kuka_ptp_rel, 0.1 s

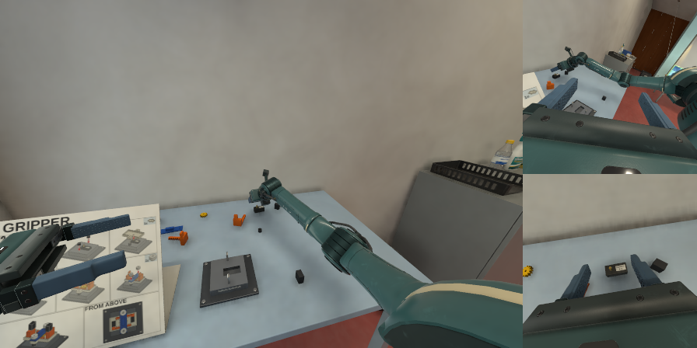R joints 57 29 -34 55 -152 54 20, 743 -373 879, 74 -13 -66, -16 -99 1, 72. L joints 37 38 -20 121 -70 57 -25, 400 49 1110, 9 -99 -7, -99 -9 12, 110. Torso joints 340. Base. Camera 111 -44 1305, 81 -44 -39, -48 -88 0

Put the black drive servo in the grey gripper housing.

R: PTP_REL {A1 -0.03, A2 -0.34, A3 -0.09, A4 -1.09, A5 -0.25, A6 -0.86, A7 0.04}
